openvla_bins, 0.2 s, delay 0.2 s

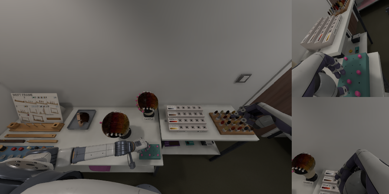R 367 81 400, -57 32 76, 18 -85 50, 0, tips 21 44 81, 18 48 125, 6 44 75, -10 40 66, -22 39 59. L -16 380 697, 13 69 72, -85 45 -27, 23, tips 15 -28 125, 24 -66 125, 6 -66 125, -10 -40 66, -21 -39 60. Base. Head 13 44. Camera 857, 0 -72 -70

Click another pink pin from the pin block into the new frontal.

128 128 128 128 128 128 0 128 128 128 128 128 128 128 128 128 128 128 128 128 128 128 130 137 138 128 128 128 61 128 128 128 128 128 128 128 128 128 128 128 128 128 128 128 128 128 128 128 128
